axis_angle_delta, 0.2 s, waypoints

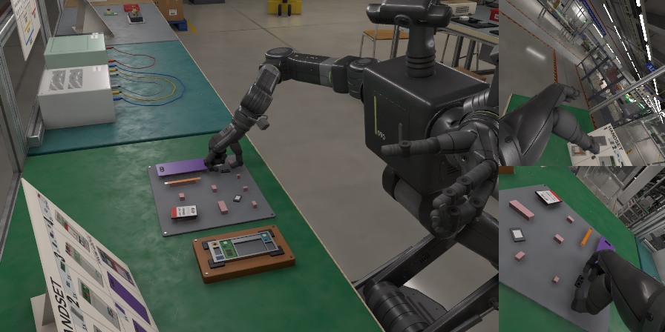R 473 -242 2, -1 0 -100, 100 4 -1, 21, tips 16 22 106, 17 72 108, 7 44 74, -10 40 66, -22 39 60. L 417 495 381, 99 -6 -15, -4 -99 11, 96, tips 15 12 123, 21 -106 124, 4 -106 125, -13 -107 122, -28 -104 102. Base. Camera 752 903 665, -26 -84 -48, -96 30 0

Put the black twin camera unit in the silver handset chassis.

right position: 0.0 0.0 -0.5; gripper: 2.1; thumb: 0.0 0.0 0.0; index: 0.0 0.0 0.0; middle: 0.0 0.0 0.0; ring: 0.0 0.0 0.0; little: 0.0 0.0 0.0
left position: 0.0 0.0 0.0
base: 0.0 0.0 0.0
